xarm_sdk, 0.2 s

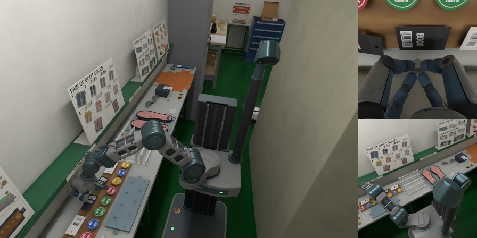R 382 -582 914, 1 -41 -91, 72 -63 29, 16, tips 0 -20 157, 21 0 157, 0 15 155, -15 0 155. Base. Camera 967 -11 1855, -81 -15 -56, -21 98 5
arm.set_servo_cartesian([382.3, -582.0, 914.3, 162.4, 16.7, 43.4])
arm.set_gripper_position(83)
arm.move_thumb(0.0, -19.8, 157.3)
arm.move_index(21.2, 0.0, 157.3)
arm.move_middle(0.0, 14.8, 155.3)
arm.move_ring(-14.9, 0.0, 155.0)
base.move(0.0, 0.0, 0.0)

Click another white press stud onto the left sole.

arm.set_servo_cartesian([372.0, -545.7, 922.5, 162.4, 16.8, 43.3])
arm.set_gripper_position(64)
arm.move_thumb(0.0, -16.5, 156.0)
arm.move_index(15.6, 0.0, 155.2)
arm.move_middle(0.0, 14.6, 155.5)
arm.move_ring(-14.7, 0.0, 155.4)
base.move(0.1, 0.0, 0.0)
